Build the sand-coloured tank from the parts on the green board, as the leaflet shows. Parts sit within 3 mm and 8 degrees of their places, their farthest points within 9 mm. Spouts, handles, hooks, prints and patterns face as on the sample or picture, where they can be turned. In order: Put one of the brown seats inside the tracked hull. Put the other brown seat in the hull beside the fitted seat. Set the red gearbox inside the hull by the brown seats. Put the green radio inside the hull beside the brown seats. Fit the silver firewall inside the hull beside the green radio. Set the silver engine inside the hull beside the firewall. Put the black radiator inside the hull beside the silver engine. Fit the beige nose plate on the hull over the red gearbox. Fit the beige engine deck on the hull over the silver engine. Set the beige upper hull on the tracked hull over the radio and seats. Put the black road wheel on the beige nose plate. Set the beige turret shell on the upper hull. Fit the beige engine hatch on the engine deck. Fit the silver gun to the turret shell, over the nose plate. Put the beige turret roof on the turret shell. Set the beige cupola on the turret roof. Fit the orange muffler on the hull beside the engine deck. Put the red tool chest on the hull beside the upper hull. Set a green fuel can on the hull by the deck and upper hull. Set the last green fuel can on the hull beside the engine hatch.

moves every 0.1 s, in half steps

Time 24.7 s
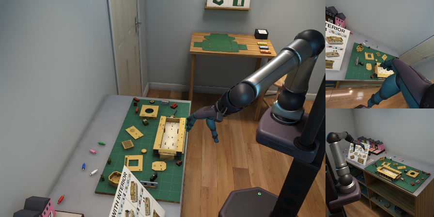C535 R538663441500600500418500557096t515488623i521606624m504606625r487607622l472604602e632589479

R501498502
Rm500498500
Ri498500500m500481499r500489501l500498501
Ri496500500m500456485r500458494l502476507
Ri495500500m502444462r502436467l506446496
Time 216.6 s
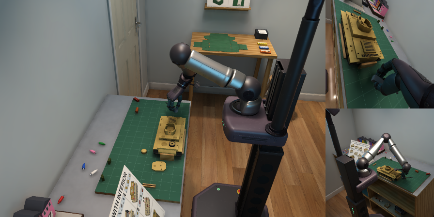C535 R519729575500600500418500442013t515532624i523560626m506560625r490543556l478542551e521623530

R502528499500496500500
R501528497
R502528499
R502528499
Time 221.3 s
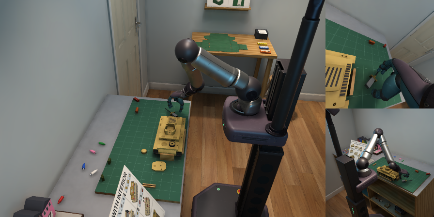C535 R520729576495600503422495562053t515512624i524581625m506581626r490540566l478538559e526610511

R508502507503548501500
R507506506503542501500
R504512503502532499500
R503516501500520500500
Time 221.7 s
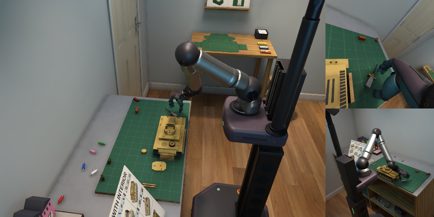C535 R521730577496600505436494577053t515512624i524581625m506581626r490540566l478538559e526611505

R501510502500510500500
hold
R503500501
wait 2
R496512497e490518489
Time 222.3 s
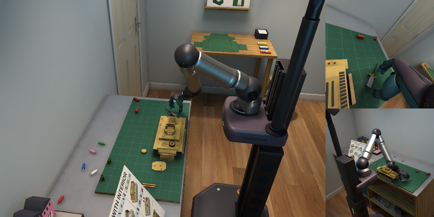C535 R521731577496600505440494580053t515512624i524581625m506581626r490540566l478538559e525612504

R492522493
R489532492
R492534493
R496532497
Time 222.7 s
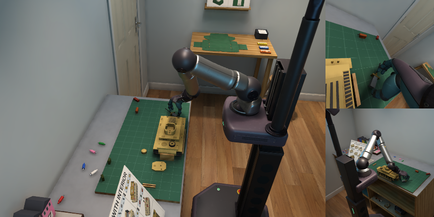C535 R519735576496600505440494579053t515512624i524581625m506581626r490540566l478538559e522617502

R499526498
R502516499
R503508501
hold
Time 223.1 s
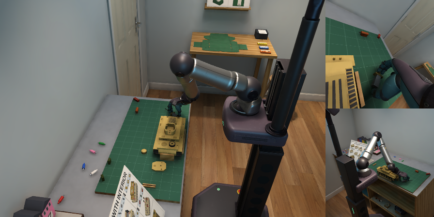C535 R519739576496600505440494579053t515512624i524581625m506581626r490540566l478538559e520621502

Rt500506500i500494500m500494500
Rt500512500i500488500m500488500
Rt500512500
Rt500504499i500499499m500498499l500501500
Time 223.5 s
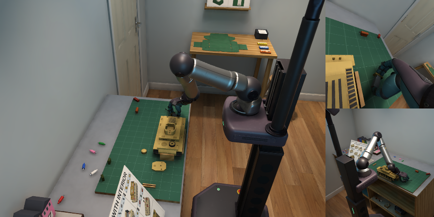C535 R519739576496600505440494579040t515518625i524575626m506572626r490540566l478538559e520621502

Rt501509498i499496498m500500498r500500498l501501498
Rt502515497i499493498m500497498r500500497
Rl501501497
Rt501514498i499489499m500494499r500500497
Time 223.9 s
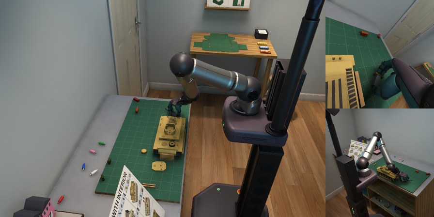C535 R519739576496600505440494579039t515521624i524577625m507573625r490540564l479540557e520621502

Ri499488498m500493498r500500497l500500498
Rl500500498
Rt500515497m500491498r500500497l500500498
hold
